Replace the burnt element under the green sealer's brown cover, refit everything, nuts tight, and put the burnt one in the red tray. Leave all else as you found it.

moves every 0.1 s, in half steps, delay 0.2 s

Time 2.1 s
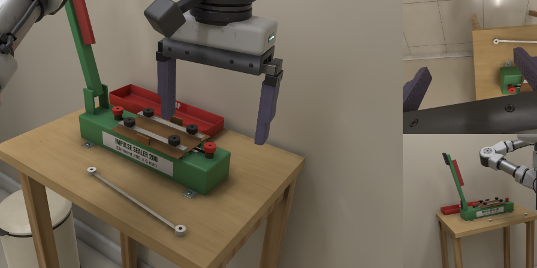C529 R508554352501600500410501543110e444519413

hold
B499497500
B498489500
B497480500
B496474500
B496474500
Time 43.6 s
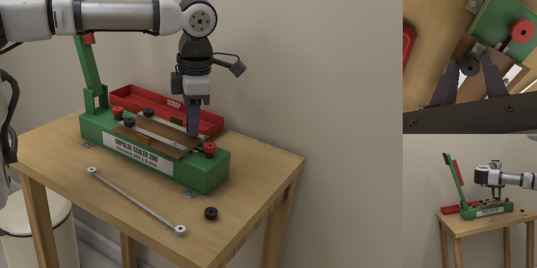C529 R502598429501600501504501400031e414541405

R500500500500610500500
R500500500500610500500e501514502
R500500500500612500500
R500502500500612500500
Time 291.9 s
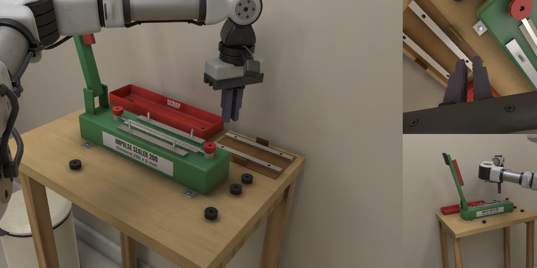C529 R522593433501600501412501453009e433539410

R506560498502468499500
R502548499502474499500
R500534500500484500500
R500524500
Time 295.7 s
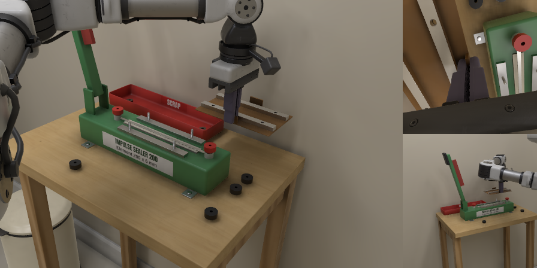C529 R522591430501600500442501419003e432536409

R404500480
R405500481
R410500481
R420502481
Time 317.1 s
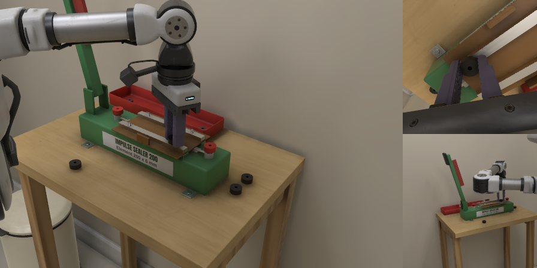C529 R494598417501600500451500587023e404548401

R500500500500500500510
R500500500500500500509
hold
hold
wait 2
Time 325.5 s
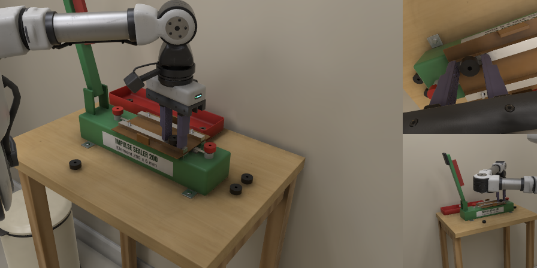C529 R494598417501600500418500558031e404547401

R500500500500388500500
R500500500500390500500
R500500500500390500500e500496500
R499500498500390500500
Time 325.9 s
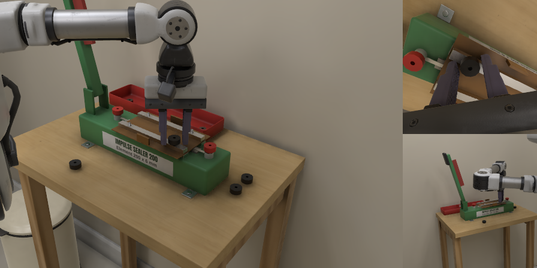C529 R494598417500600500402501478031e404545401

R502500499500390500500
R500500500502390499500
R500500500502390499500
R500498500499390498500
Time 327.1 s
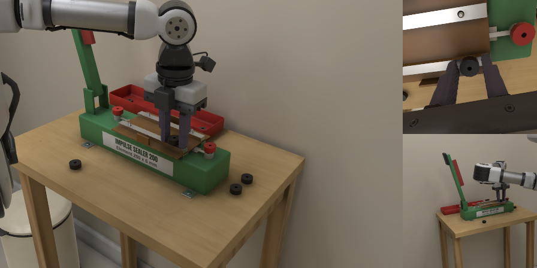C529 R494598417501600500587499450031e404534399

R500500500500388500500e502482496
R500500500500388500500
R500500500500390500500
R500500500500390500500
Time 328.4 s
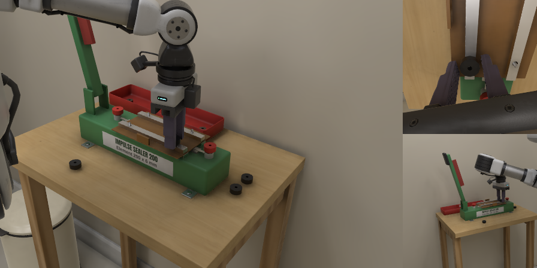C529 R494598417501600501534499594031e406523397

hold
R500500500500508500500
R500500500500544500500
R500500500500584500500
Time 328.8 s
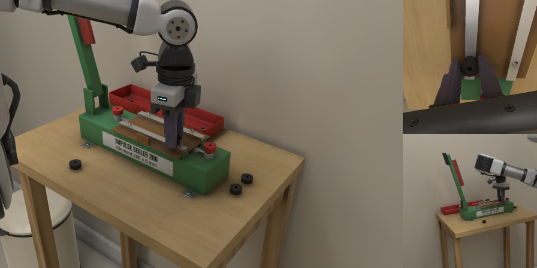C529 R494598417501600501534499594023e406523397

R500500500500604500500e492532506
R500500500500608500500
R500500500500608500500
R500500500500608500500
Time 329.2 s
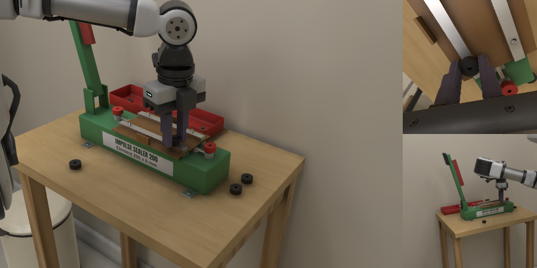C529 R494598417501600501583499556023e405527398

R500500500500608500500
R500500500500606500500
R500500500500606500500
R500500500500608500500
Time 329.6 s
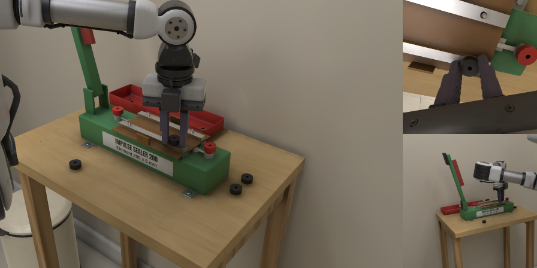C529 R494598417501600500598499478023e404532399

R500500500500608500500
R500500500500608500500
R500500500500608500500e498524504
R502500499500608500500
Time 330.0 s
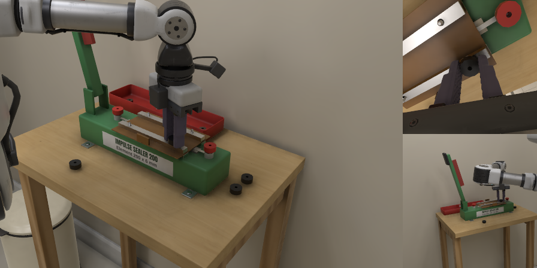C529 R494598417501600500560499420023e404536400

R502500499500608500500
R502500499502606499500
R500500500502606499500
R500500500500608500500
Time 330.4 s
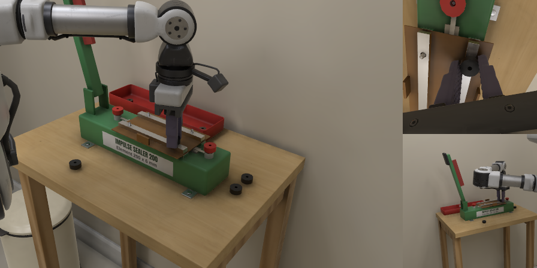C529 R494598417501600500473500404023e404541400

R502500499500608500500
R502500499500606500500
R502500499500594500500
R502500499500580500500
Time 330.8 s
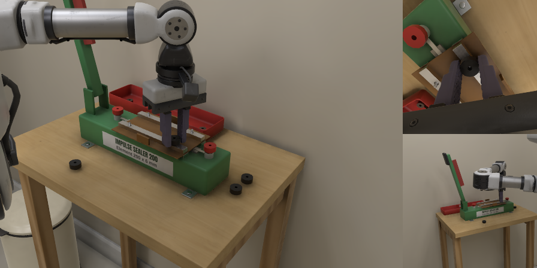C529 R494598417501600500412501453023e404543401

R502500499500564500500
R502500499500548500500e501510502
R500500500500528500500
hold
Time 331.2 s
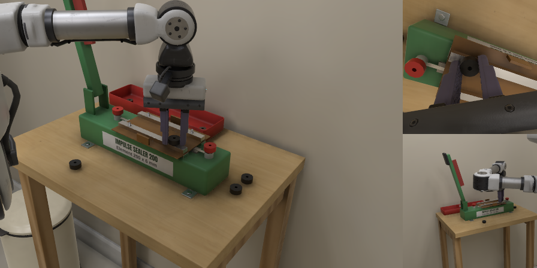C529 R494598417501600500400501506023e404545401

hold
R502500499500522500500
R502500499500538500500
R502500499500530500500
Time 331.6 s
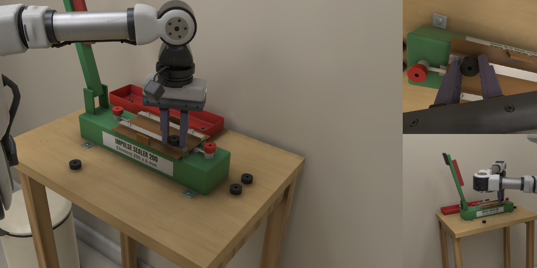C529 R494598417501600500401501515023e404546401

hold
hold
R500500500500502500510
R500500500500502500508
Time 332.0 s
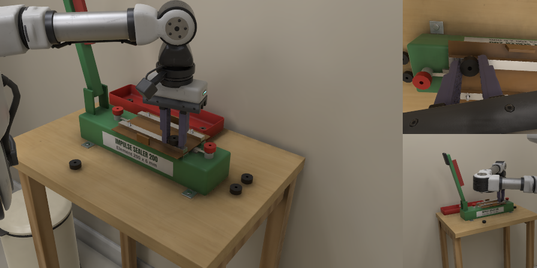C529 R494598417501600500405501531023e404547401

hold
hold
hold
hold
hold
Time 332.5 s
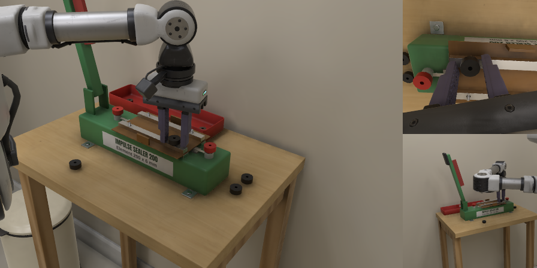C529 R494598417501600500405501532031e404547401

hold
R500492500500498500505
R502482499500494500500
R512474499500482500500
R526472498500470500500
R544478499500464500500
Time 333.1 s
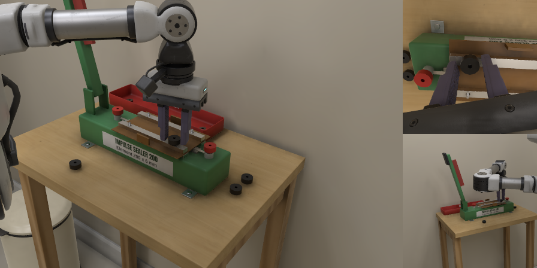C529 R494597417501600500405501531031e404546401

R557486499500462500500
R566494498500464500500
R568498496500464500500
R568500496500464500500
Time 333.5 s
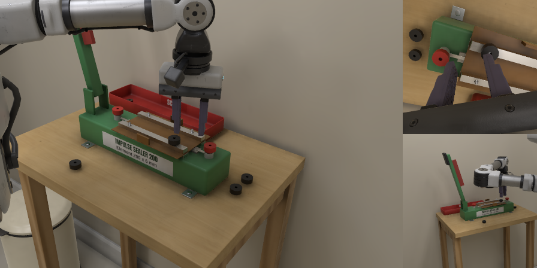C529 R503592416501600500400501505036e412541404

R569500498500464500500
R569502498502464499500
R566508498502464499500
R556526498500464500500
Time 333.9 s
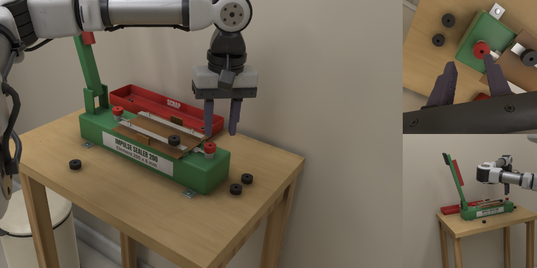C529 R516591416500600500402500481036e427539409

R544542499500462500500
R527550499502462499500
R512550499502464499500
R502546499499466498500
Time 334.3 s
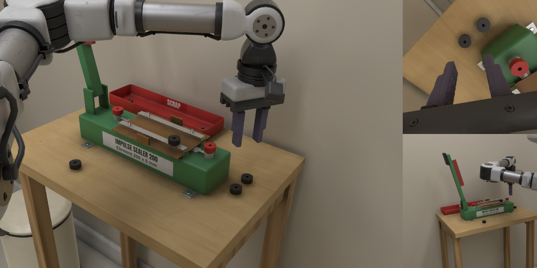C529 R530597415500600500413500451036e439540410

R500540500499464498500
R498534501502464499500e501522502
R500526500502466499500
R500518500500476500500
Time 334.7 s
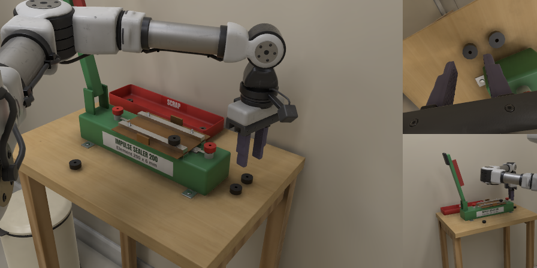C529 R532607415501600500429500429036e440544411

R500512500500490500500
R500506500500498500500
hold
R500500500
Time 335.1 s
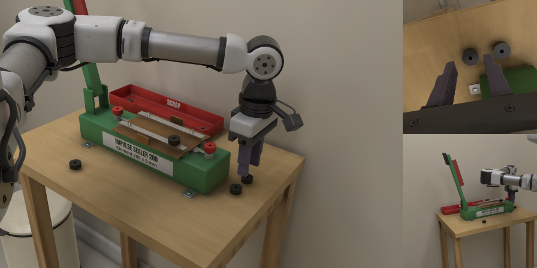C529 R532611415501600500443501418036e440547411

hold
R499502498
R499516498
R500530500
R500532500
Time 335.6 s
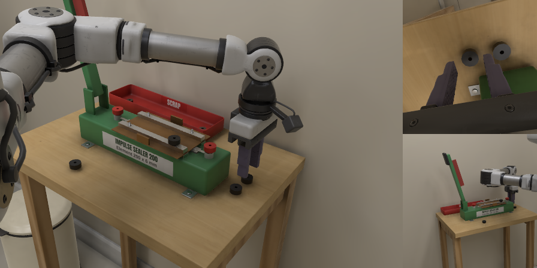C529 R531612415501600500443501418036e440547411

R500524500
R499512498
hold
hold
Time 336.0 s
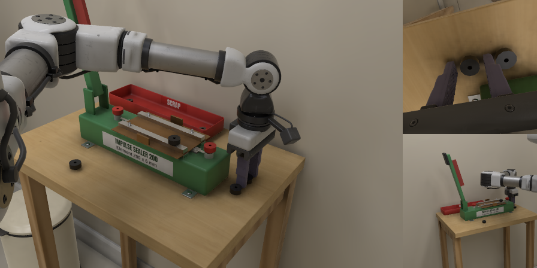C529 R531618415501600500443501418036e440550411

R500500500500500500464
hold
hold
hold
hold
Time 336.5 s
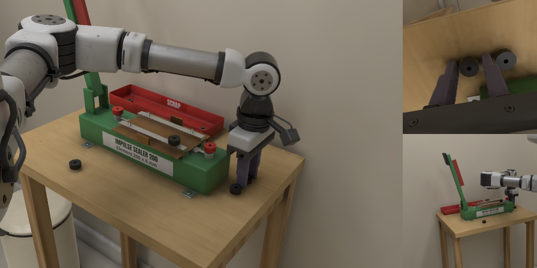C529 R531618414501600500443501418025e440551411

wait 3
R500490500
R500480500500498500500
R500466500500486500500
R501454502500474500500
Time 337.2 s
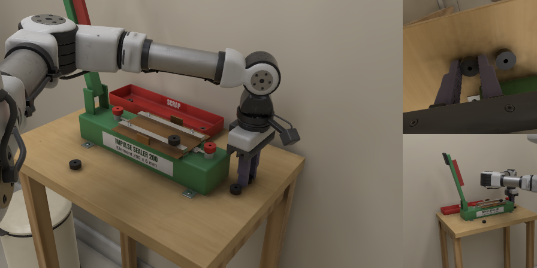C529 R531617414501600500443501418023e440550411

R501442502500468500500
R498434501500464500500
R495430504500464500500
R488432507500464500500
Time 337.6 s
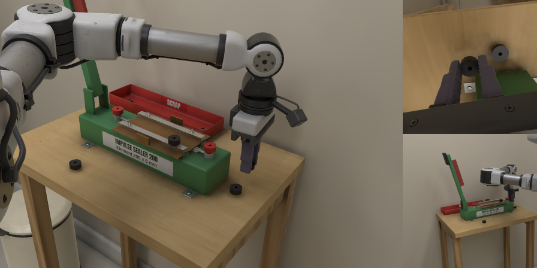C529 R532608415501600500457501410023e440545411

R471444517500464500500
R453462528500464500500
R443480534498464501500
R438494534498464501500
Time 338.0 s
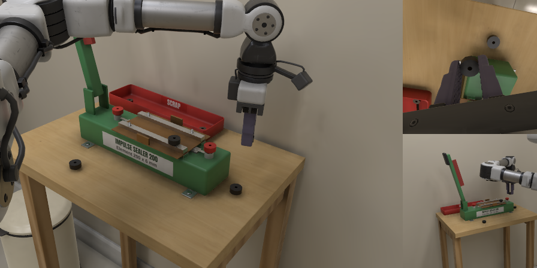C529 R528594417501600501484501401023e437537410

R437500536500464500500
R437502536500466500500
R437500536500466500500
R437500536500464500500
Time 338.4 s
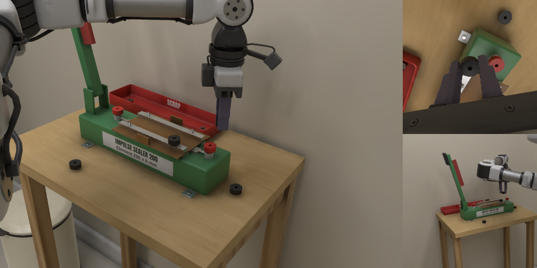C529 R515591424501600500511500401023e425535407

R437500536500464500500e453504485
R437500536501464502500
R438500534501464502500
R439502536500464500500
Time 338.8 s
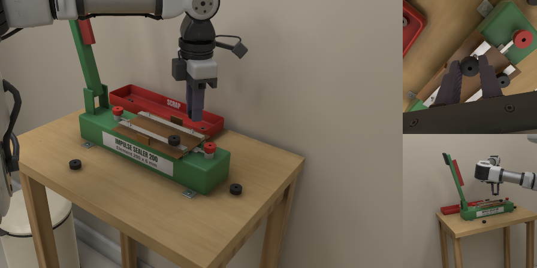C529 R501591433501600500537500407023e414535404

R443500534500464500500
R446500531500464500500
R454502525500466500500
R461506522500466500500
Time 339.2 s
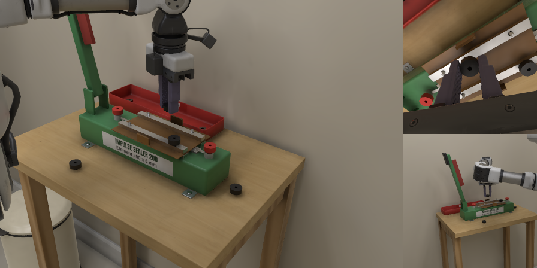C529 R488591440501600500562500421023e406535400

R469508519500466500500
R478512514500470500500
R488514507500482500500
R497512502
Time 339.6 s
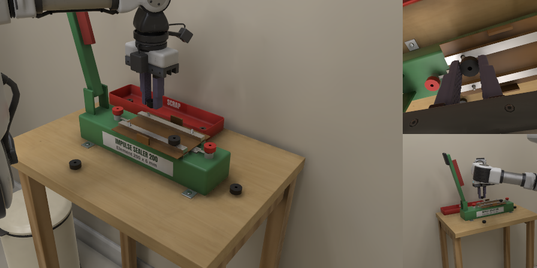C529 R480592445501600500578499437023e401535398

R500506500
hold
hold
R501504502
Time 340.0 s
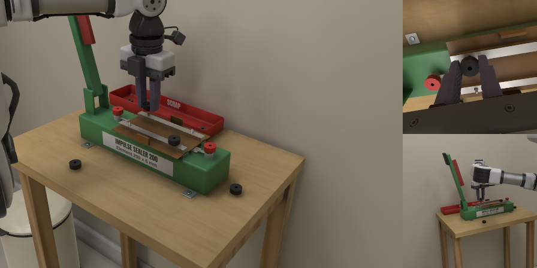C529 R478594447501600500585499447023e400535398

R503510500
R502512499
R500510500
R498508501
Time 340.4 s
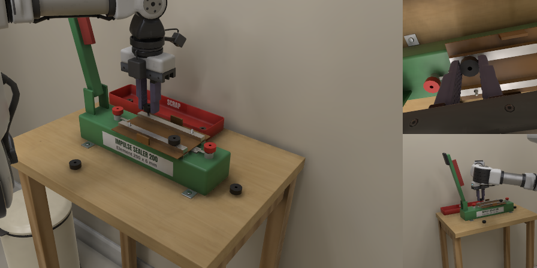C529 R478595447501600500585499447023e400536398

R498512501500506503500
R500512500500544503500
R500514500500578500500
R498512501499558498500
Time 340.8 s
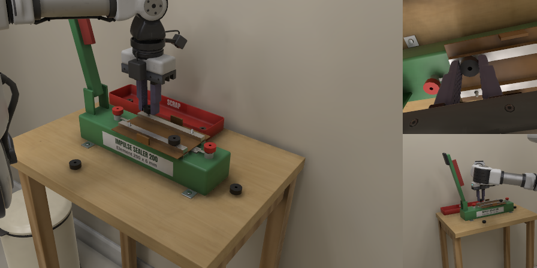C529 R478596447500600501581500442023e401536398

R498512501498522501500
hold
R498512501500502500500
hold
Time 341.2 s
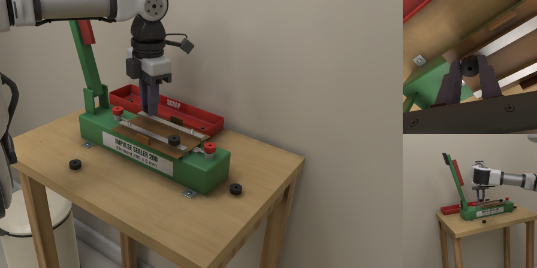C529 R478596447501600501558500418022e401538398

hold
R497510500500508500500
R496508498500516500500
R499506498498518501500
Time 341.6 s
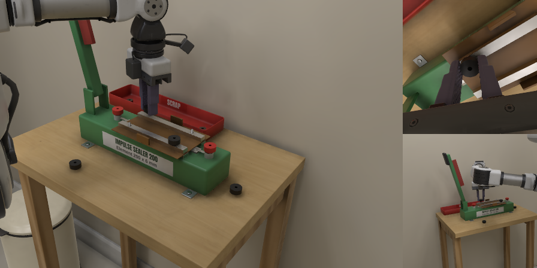C529 R478596447501600501556500417022e401538398

R502500499498518501500
R503500498500518500500
R504500499500518500500
R504500502499518498500
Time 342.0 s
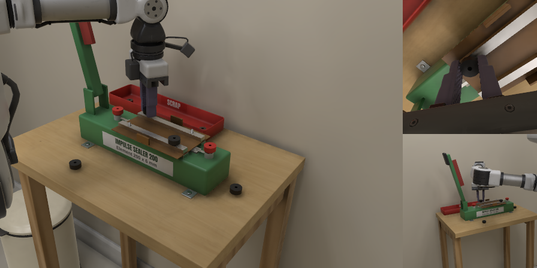C529 R478597447500600501546500411022e401538398

R502500503499518498500
R502500503502520499500
R501500504502520499500
R500498503500518497500
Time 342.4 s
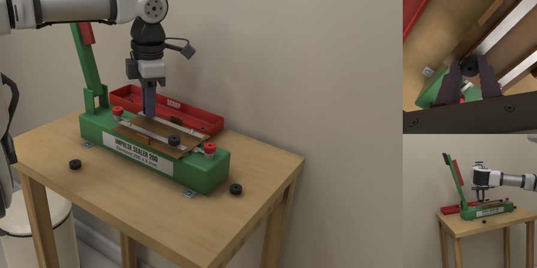C529 R478597447500600500534500406022e401539398

R498498501500518500500
R498498501500518500500
R500498500502518499500
R500500500500518500500
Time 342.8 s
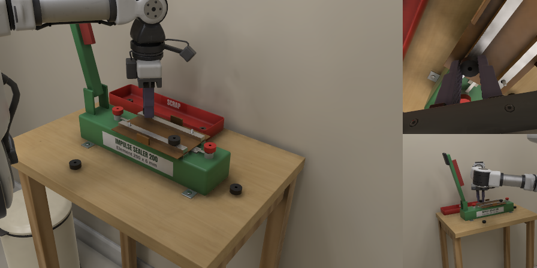C529 R478598447500600500518500402022e400539398

R503500500500518500500
hold
hold
R500502500500542500500
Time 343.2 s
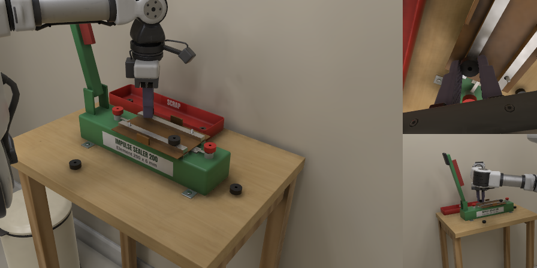C529 R478598447500600501505500400022e400540398

R500502500500586500500
R500502500500600500500
R500502500500600500500
R500502500500602500500e498518501
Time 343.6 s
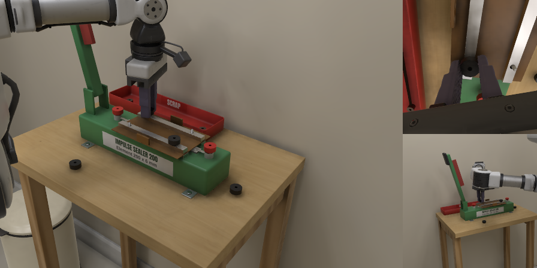C529 R478598447500600501474501403022e400541398

R500502500499602498500
R500502500499602498500
R500502500500602500500
R502502499500602500500
